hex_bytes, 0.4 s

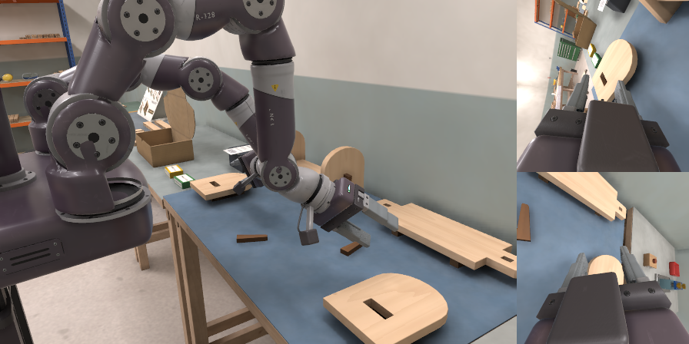R 203 356 656, 80 59 4, 54 -70 -47, 62. L -71 376 1089, -48 34 81, 40 91 -15, 49. Base. Camera 476, -2 33 94, 100 5 0

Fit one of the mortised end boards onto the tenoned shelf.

B53772B2F518B1E32557172D82E8418FD59BABF797800800800
